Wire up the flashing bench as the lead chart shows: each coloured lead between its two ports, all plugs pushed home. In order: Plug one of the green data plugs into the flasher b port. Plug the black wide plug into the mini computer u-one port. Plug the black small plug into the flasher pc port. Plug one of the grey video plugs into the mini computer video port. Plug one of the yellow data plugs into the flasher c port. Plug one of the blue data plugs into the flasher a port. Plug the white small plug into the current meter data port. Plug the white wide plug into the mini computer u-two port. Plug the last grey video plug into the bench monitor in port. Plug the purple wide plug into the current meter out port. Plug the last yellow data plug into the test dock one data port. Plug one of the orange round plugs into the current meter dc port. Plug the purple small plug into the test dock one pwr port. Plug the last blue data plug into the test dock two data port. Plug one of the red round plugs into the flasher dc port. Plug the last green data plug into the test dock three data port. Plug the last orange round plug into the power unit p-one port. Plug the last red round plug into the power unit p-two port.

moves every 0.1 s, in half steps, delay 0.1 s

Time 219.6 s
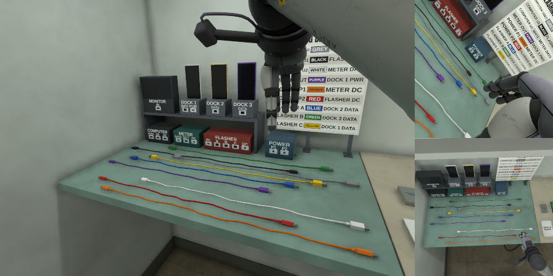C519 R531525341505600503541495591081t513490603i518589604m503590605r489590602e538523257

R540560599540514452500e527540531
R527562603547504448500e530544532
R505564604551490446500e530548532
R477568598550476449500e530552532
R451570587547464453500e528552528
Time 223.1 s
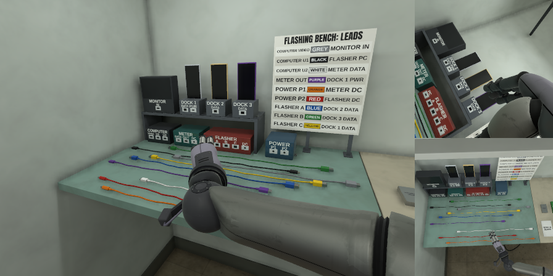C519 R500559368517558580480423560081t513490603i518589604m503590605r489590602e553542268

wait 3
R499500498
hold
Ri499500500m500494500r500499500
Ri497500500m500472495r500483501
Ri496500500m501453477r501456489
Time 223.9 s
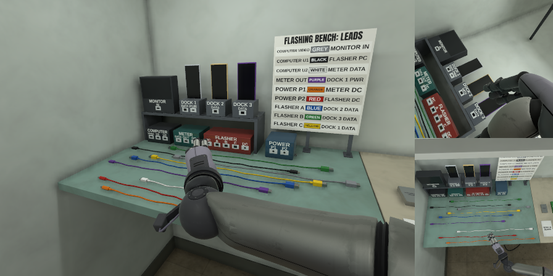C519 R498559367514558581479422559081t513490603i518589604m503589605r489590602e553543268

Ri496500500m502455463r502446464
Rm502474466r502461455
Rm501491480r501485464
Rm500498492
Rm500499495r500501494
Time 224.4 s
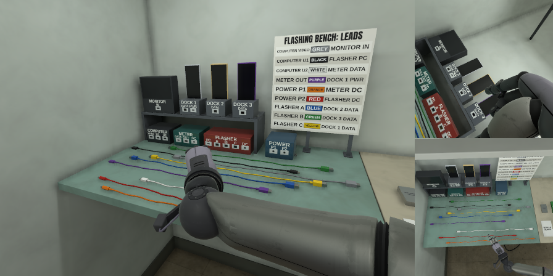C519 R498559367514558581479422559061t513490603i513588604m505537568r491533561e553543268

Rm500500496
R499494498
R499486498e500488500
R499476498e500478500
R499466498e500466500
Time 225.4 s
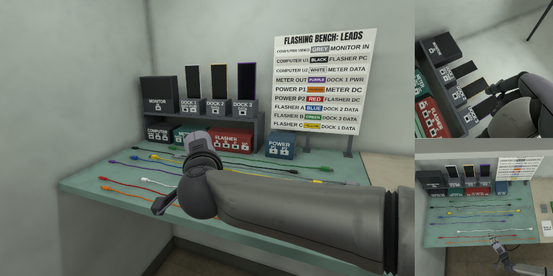C519 R498550367514558581479422559060t513489603i513588604m505537562r491534555e553534268

R499438498e500440500
R499438498e500440500
R499438498e500440500
R499438498e500440500
R499438498e500440500
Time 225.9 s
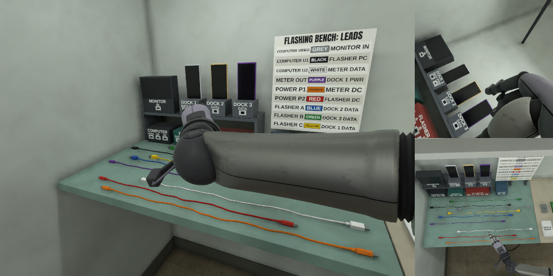C519 R498537367514558581479422559060t513489603i513588604m505537562r491534555e553522268

R500442500e500442500
R500442500e500442500
R500444500e500444500
R497444499e500444500
R497442499e500444500
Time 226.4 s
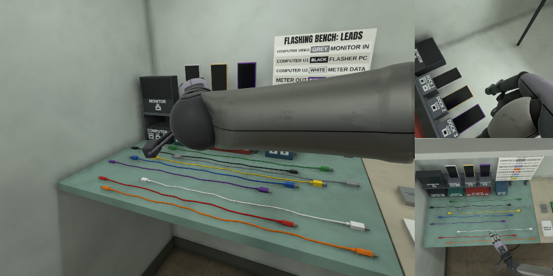C519 R498525367514558581479422559060t513489603i513588604m505537562r491534555e553510268

R497440499e500442500
R499438498e500440500
R499440498e502442499
R499440498e502442499
R499442498e500442500
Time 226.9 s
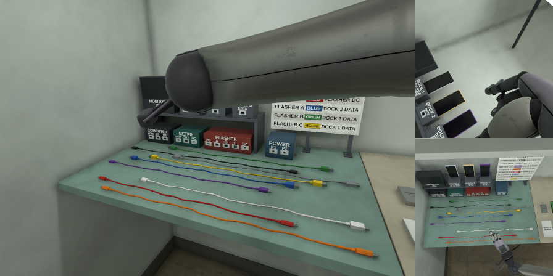C519 R498514368514558581479422559060t513489603i513588604m505537562r491534555e553499268

R499442498e500442500
R499442498e500442500
R499440498e500442500
R499440498e500442500
R499442498e500444500
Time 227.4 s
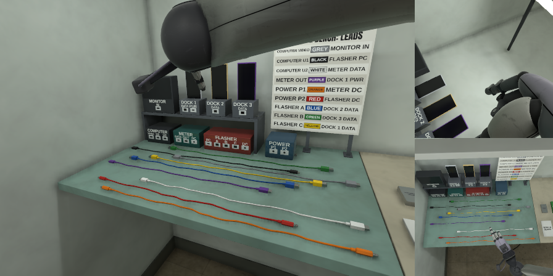C519 R498502367514558581479422559060t513489603i513588604m505537562r491534555e553487268

R497444499e500446500
R497444499e500446500
R497444499e500446500
R499448498e500446500
R499454498e503450501
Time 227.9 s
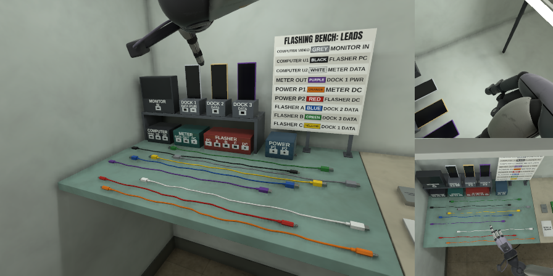C519 R498491368514558581479422559060t513489603i513588604m505537562r491534555e553476268

R499464498e504458503
R499474498
hold
hold
hold
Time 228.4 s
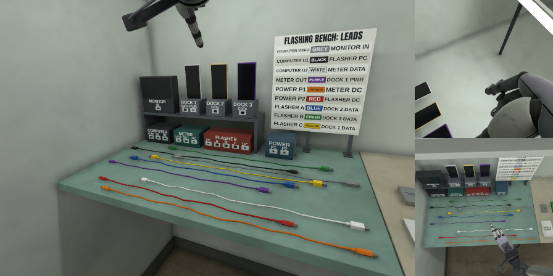C519 R498484367514558581479422559060t513489603i513588604m505537562r491534555e553468268

R517508489496502502500t500505501i500495501
R535524477490506503500t500512501i500488501
R564542462485512506500t500512501i500488501
R581554453480516508500t500513500i500491499
R597562447479518511500t500512500i500492499e575508467
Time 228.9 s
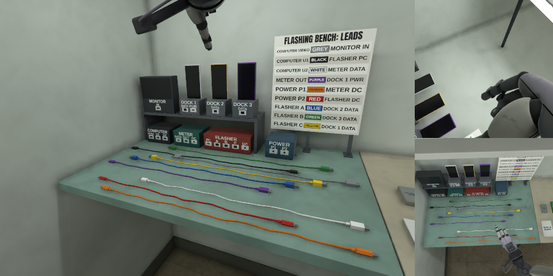C519 R504489364515562577483425564043t513501605i513575606m505537562r491534555e557468267

R602568444478518514500t500512500i500490500e580514463
R605570443477520517500t500513500i500488500e580520458
R605570443478522518500t500511500i500489500e576520456
R605570443478522518500t500504499i500495499e572524453
R604570441481522519500t501517496i502482495m500500498r500500498
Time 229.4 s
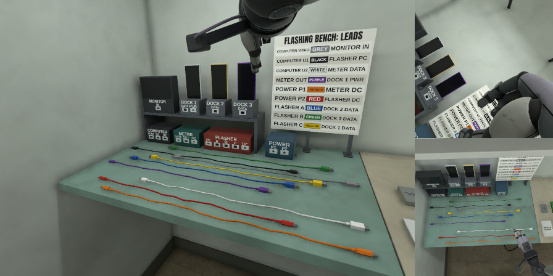C519 R525503353518574564499435576019t513518605i513561605m505537562r491534555e573471259

R604572441482522521500t500502500i500498500m501500500r500499500
R604572441483524523500t501512497i501487497m500500499r500500499
R605572443483524524500t500495502i499506502m500500501r500500501
R605570443484524526500t499495501i499505501e561538434
R605572443487526527500t499493502e557542432
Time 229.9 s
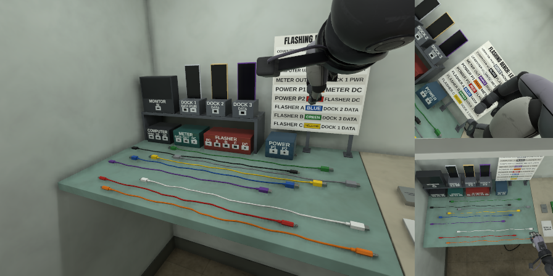C519 R547518341515584552521446581006t513526603i514552604m505536562r491534555e587476248

R605572443487526527500e554542427
R605572443490526528500e547542426
R604572441490526528500e542542424
R606570440492528529500
R606570440495528530500
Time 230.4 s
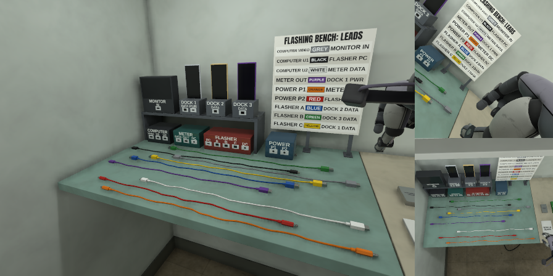C519 R568533330506590543545459580015t513520605i513558605m505537562r491534555e598484234

R603570442498528530500
R596566445499528528500
R583558452500524525500
R566546463500520518500
R542528476501512511500
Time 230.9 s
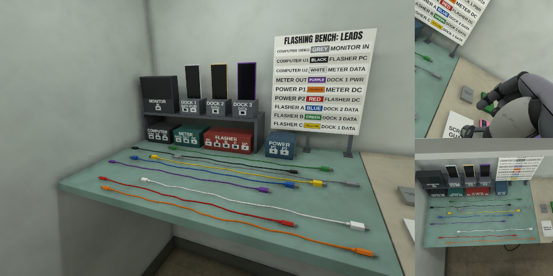C519 R588546319496591541565471570015t513520605i513558605m505537562r491534555e603491219

R519514488501506506500
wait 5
R498498501
hold
hold
R496498502 B502501502
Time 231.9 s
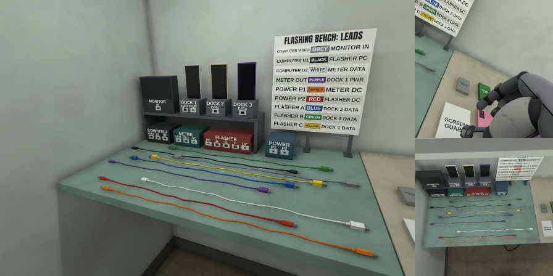C519 R592549317494590542569474567015t513520605i513558605m505537562r491534555e604493215

B507503508
B515507517
B524511527
B533515536
B540518544
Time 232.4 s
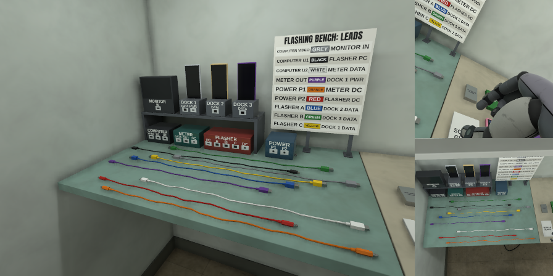C519 R586549327492590542566473570015t513520605i513558605m505537562r491534555e603493226

B546522552
R499500503 B552525558
B557528564
B560530569
B563532572
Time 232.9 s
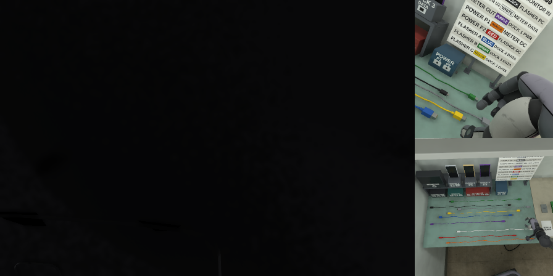C519 R559549370484590540552474581015t513520605i513558605m505537562r491534555e594493274

B565533574
B566534575
B566533575
B565532574
B562531571
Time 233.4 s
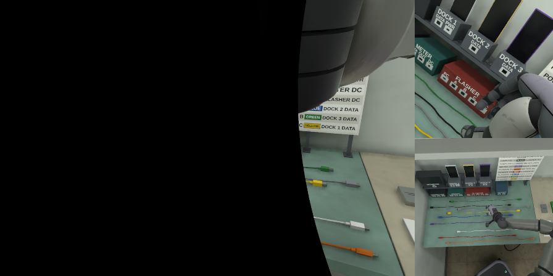C519 R507549419474591534529474592015t513520605i513558605m505537562r491534555e566493335

B559530567
B554527561
B549524555
B543520549
B536517541
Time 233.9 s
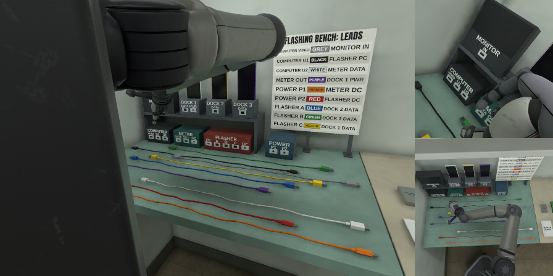C519 R452549450467591527507474596015t513520605i513558605m505537562r491534555e529493382

B528513532
B520509523
B512505513
hold
hold
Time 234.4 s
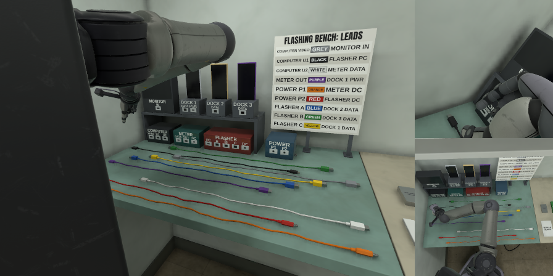C519 R425549459465591523496474596015t513520605i513558605m505537562r491534555e509493399

hold
hold
hold
hold
hold
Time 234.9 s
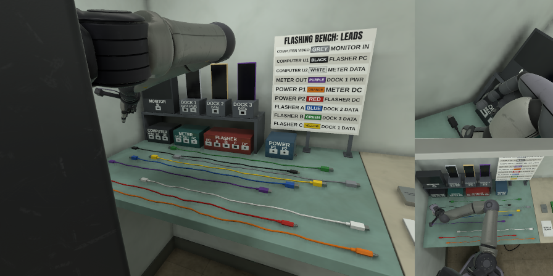C519 R425549459464590523496474596015t513520605i513558605m505537562r491534555e509493400

hold
R521510505497506504500
R543522514493512508500
R573540523488520515500
R594550530486526521500
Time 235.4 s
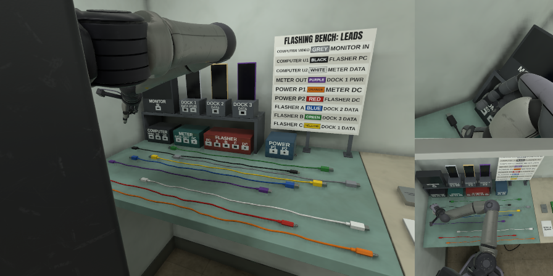C519 R428550460464590523499475597015t513520605i513558605m505537562r491534555e510493399

R610560533483530524500
R618564535484532526500
R621564536485534528500
R621564536488536529500
R617564534488536529500
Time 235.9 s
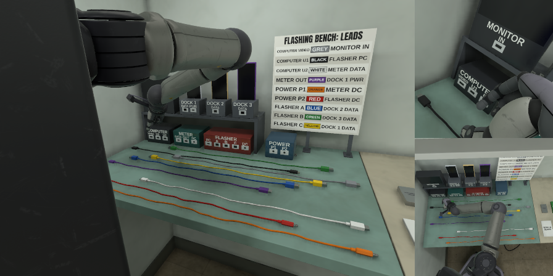C519 R448562467453586522521487597015t513520605i513558605m505537562r491534555e518497392

R609564531492534527500
R585562524493526522500
R558556515496518513500
R529540508497510508500
hold
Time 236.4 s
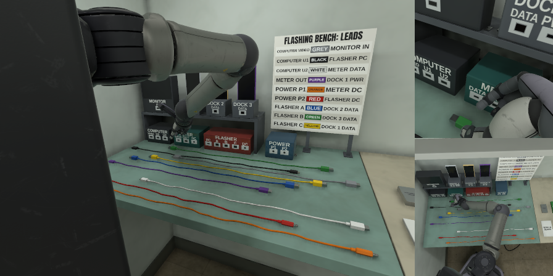C519 R468574473444578527542499591015t513520605i513558605m505537562r491534555e521501389

hold
hold
hold
R498496492501508497500t500505500i500497500
R496494484499518498500t500506500i500496500
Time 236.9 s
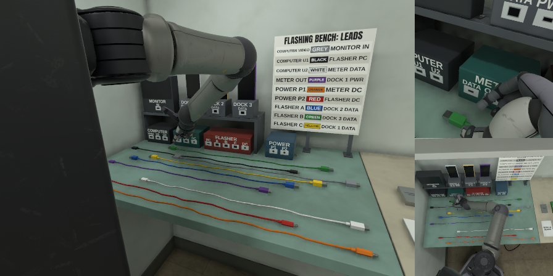C519 R470577474443578528544500590015t513520605i513558605m505537562r491534555e520502390

R493490474499530498500t500506500
R491488466498540496500t500505500i500496500
R490486460498546496500t500505500i500496500
R491486457498548496500t500505500i500496500
R491488457496548497500t500505500i500496500
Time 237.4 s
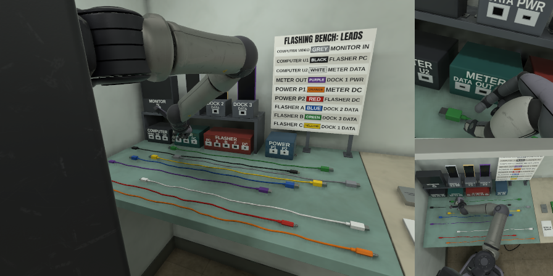C519 R469576469453579539564500577004t513528605i513552605m505537562r491534555e521501390

R492488459496546497500t500505500i500496500e489506510
R493490465496538497500t500505500i501496500
R494492471498530496500t500505500i501495500
R495494482499520498500i501495500
Ri500495500
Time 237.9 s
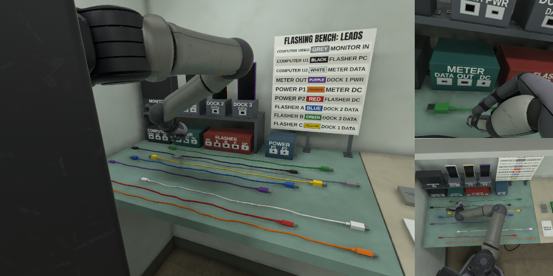C519 R469574462466580549583500556000t513535605i514547606m505537562r491534555e519502392

Rt500506498i500495498
Rt502520491i503482491m500500498r500500499
Rt502522490i504479490m500500497r500500497
Rt502516494i503485494
Rt501505498i500495498m500500497 B504503500
